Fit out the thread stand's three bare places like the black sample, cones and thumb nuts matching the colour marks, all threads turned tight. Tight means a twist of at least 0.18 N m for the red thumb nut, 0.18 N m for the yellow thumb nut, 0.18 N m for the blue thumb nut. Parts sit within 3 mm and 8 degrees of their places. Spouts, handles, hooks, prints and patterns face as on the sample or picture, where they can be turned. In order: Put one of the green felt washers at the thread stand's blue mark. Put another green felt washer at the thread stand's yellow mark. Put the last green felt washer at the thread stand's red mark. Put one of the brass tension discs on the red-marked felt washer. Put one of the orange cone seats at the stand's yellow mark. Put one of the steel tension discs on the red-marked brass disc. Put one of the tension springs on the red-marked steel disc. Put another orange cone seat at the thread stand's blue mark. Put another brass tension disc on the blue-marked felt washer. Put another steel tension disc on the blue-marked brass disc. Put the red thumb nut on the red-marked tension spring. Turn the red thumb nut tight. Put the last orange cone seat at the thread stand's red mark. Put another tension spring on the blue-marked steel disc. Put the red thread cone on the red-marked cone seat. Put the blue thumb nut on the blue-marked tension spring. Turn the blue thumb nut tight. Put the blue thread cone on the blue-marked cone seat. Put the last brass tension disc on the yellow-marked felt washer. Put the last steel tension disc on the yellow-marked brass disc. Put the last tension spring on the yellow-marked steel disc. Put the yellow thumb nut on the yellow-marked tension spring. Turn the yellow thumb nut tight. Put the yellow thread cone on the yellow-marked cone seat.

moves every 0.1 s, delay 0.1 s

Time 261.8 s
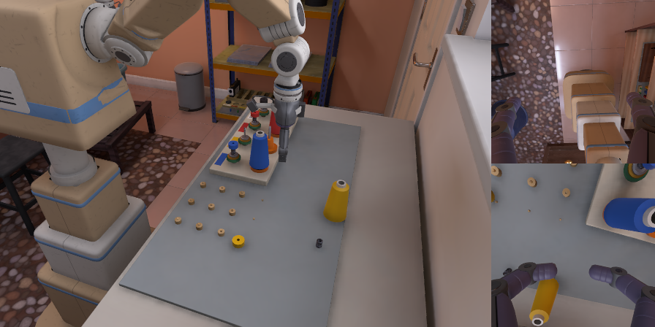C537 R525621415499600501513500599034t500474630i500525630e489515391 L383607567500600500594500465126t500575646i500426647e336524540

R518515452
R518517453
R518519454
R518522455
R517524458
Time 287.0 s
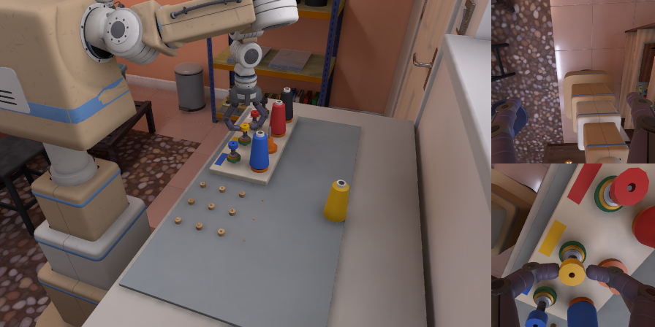C537 R502637469499600500599501513027t500478630i500521630e514539425 L383607567500600500594500465126t500575646i500426647e336524540

R499498499500504499500
R499498499500509500500i500498500
R498499499501527500500t500505498i500494497
R498499498501545500500t500510496i500488493
R498498498500552500500t500513494i500483490
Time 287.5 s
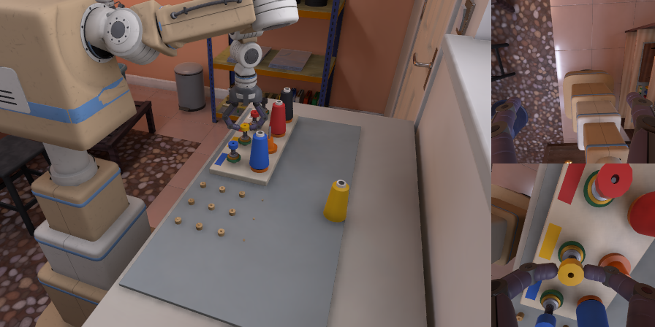C537 R502637470500600500600500491025t500476630i500518630e514539425 L383607567500600500594500465126t500575646i500426647e336524540

R498498498500554500500t500510496
R498498498500555500500t500511495i500483491
R498497499500554500500e501504500
R498497499500554500500
R498498499500556500500
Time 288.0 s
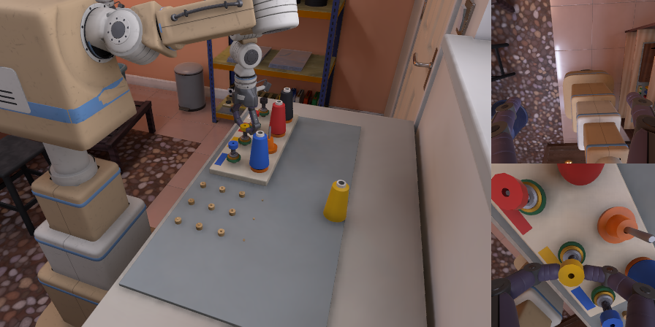C537 R502637469500600500536501407020t500480629i500516630e514541423 L383607567500600500594500465126t500575646i500426647e336524540

R498498499500555500500
R498498499499554500500
R498498500499554500500
R498498500500554499500
R498498500500555499500e501502502
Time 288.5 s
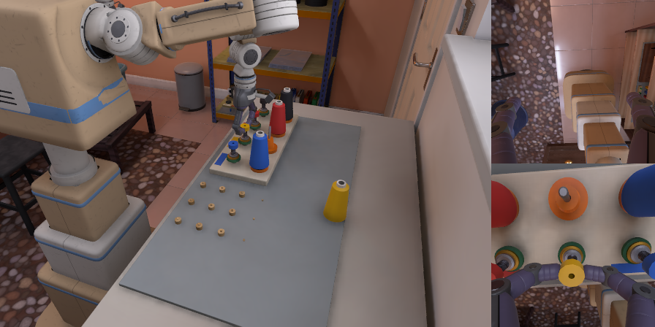C537 R502637469500600500446500416020t500480629i500516630e514541424 L383607567500600500594500465126t500575646i500426647e336524540

R498498500500554500500
R499498500500555500500
R499498500500556500500
R499498500500555500500
R499498500500554500500
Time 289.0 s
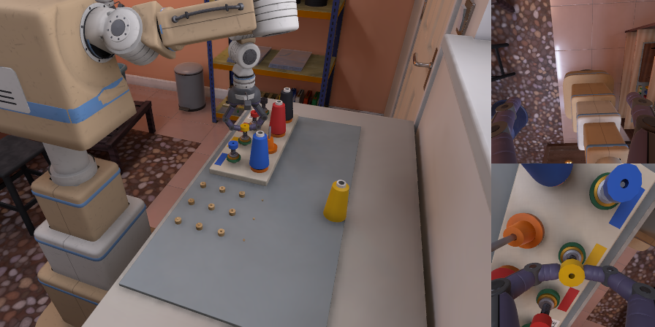C537 R502637469500600500400500504020t500480629i500516630e514542424 L383607567500600500594500465126t500575646i500426647e336524540

R499498500500554500500
R500498500500555500500e501504500
R500498500500555500500
R500498500500554500500
R500498499500555500500
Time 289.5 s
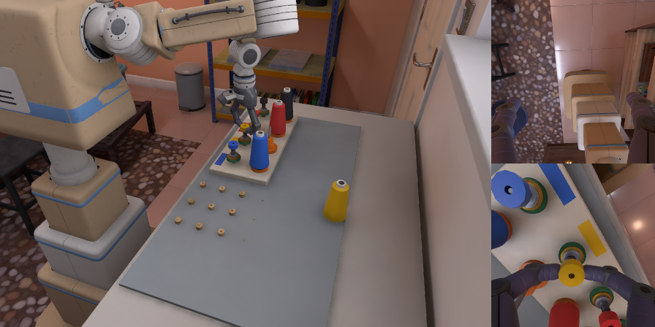C537 R502637470500600500451500587020t500480629i500516630e515543424 L383607567500600500594500465126t500575646i500426647e336524540

R500498499500556500500
R500498499500555500500
R500498499500554500500
R500498498500555500500
R500498498500551500500e501508498
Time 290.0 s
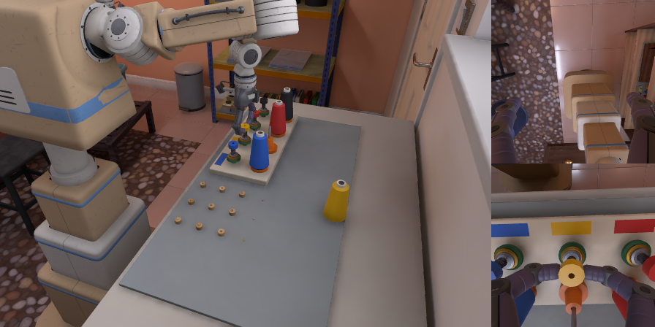C537 R502637470499600500551500586020t500480629i500516630e515543424 L383607567500600500594500465126t500575646i500426647e336524540

R500498498500532500500
hold
hold
hold
R499498499500500500500
hold
